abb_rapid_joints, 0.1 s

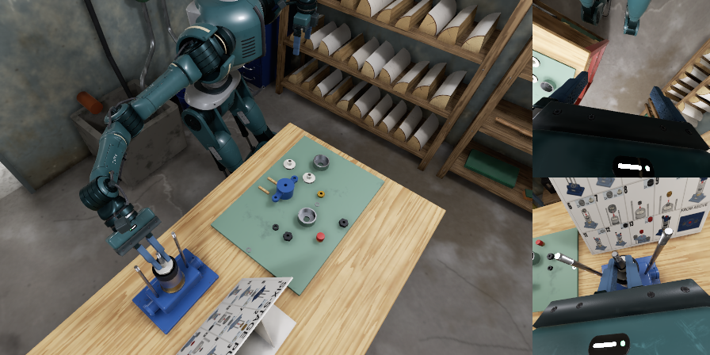R joints 124 116 -98 63 -82 67 -43, 259 -804 192, 72 -18 -67, -24 -97 0, 16. L joints 110 36 -77 130 -62 97 -82, 271 98 272, 0 0 -100, 0 100 0, 110. Torso joints 383. Base. Camera 599 -1000 937, -23 56 -79, 91 41 2
T_ROB_R: MoveAbsJ [124.2,116.0,-98.0,63.3,-82.5,66.8,-43.3], vmax, fine, tool0;
T_ROB_R: g_MoveTo 15.9;
T_ROB_L: MoveAbsJ [109.9,35.5,-77.1,130.0,-61.6,97.5,-81.8], vmax, fine, tool0;
T_ROB_L: g_MoveTo 110.0;
Set_torso [382.9];
Set_base [0.0,0.0,0.0];

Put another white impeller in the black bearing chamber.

T_ROB_R: MoveAbsJ [126.1,116.9,-101.5,63.1,-82.0,64.9,-44.8], vmax, fine, tool0;
T_ROB_R: g_MoveTo 13.2;
T_ROB_L: MoveAbsJ [109.8,35.6,-77.2,130.1,-61.8,97.4,-81.8], vmax, fine, tool0;
Set_torso [384.5];
Set_base [0.0,-0.1,0.0];
